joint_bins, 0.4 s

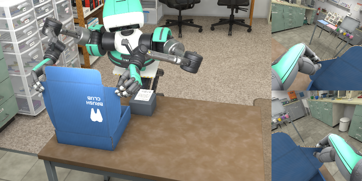R joints 149 36 -118 82 73 -54 122, 781 -170 283, 57 47 -68, 63 -78 -1, 0, tips 14 44 123, 21 54 125, 5 59 126, -12 65 122, -28 53 109. L joints 110 43 -65 91 44 -68 114, 767 165 291, 61 -56 -56, -68 -74 -1, 0, tips 15 -35 124, 21 -46 124, 4 -49 124, -12 -45 121, -28 -49 109. Torso joints 78. Base. Camera 1814 587 926, -83 -27 -49, -29 96 -5

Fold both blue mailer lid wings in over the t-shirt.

131 114 125 132 118 98 168 0 128 128 128 128 129 129 128 128 128 128 128 128 128 128 128 131 123 122 132 114 112 149 0 128 128 128 128 128 128 128 128 128 128 128 128 128 128 128 130 128 128 128
